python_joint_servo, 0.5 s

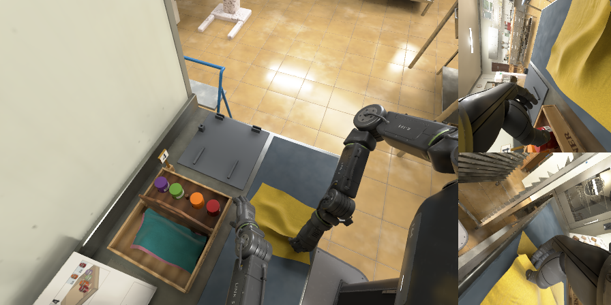R joints 47 42 -99 128 21 -45 0, 297 -5 21, 34 4 -94, -10 100 0, 9, tips 13 30 103, 18 50 105, 3 53 105, -11 50 102, -23 51 92. L joints 69 42 -97 111 31 -34 0, 510 41 102, 58 3 -82, -10 99 -3, 50, tips 12 -8 104, 18 -70 106, 3 -71 105, -11 -71 102, -23 -73 92. Torso joints 842. Base. Camera 391 239 857, 29 -44 -85, -86 -51 -3
right.servo_j([0.827, 0.728, -1.734, 2.236, 0.362, -0.780, -0.004])
right.gripper.move(0.009)
right.move_thumb(0.013, 0.030, 0.103)
right.move_index(0.018, 0.050, 0.105)
right.move_middle(0.003, 0.053, 0.105)
right.move_ring(-0.011, 0.050, 0.102)
right.move_little(-0.023, 0.051, 0.092)
left.servo_j([1.207, 0.730, -1.698, 1.943, 0.538, -0.596, -0.003])
left.gripper.move(0.050)
left.move_thumb(0.012, -0.008, 0.104)
left.move_index(0.018, -0.070, 0.106)
left.move_middle(0.003, -0.071, 0.105)
left.move_ring(-0.011, -0.071, 0.102)
left.move_little(-0.023, -0.073, 0.092)
torso.move(0.842)
base.move(0.000, 0.000, 0.000)

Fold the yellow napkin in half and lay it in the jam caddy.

right.gripper.move(0.000)
right.move_thumb(0.012, 0.035, 0.105)
right.move_index(0.018, 0.042, 0.106)
right.move_middle(0.003, 0.043, 0.106)
right.move_ring(-0.011, 0.038, 0.103)
right.move_little(-0.023, 0.040, 0.092)
